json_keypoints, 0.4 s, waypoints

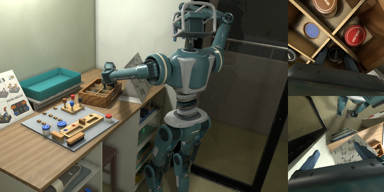R 329 -172 472, 0 1 -100, -34 94 1, 110. L 568 251 34, 0 0 -100, -32 -95 0, 52. Base. Camera -1042 1043 869, 74 -51 -43, -54 -84 7
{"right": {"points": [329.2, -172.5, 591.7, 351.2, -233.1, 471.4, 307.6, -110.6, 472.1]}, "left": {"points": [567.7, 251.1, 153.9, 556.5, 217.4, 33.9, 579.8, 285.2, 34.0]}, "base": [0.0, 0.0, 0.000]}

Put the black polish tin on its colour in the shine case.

{"right": {"points": [329.6, -172.9, 591.5, 351.6, -233.5, 471.2, 308.0, -111.0, 471.8]}, "left": {"points": [567.7, 251.1, 152.7, 555.0, 212.6, 32.6, 581.4, 289.9, 32.9]}}
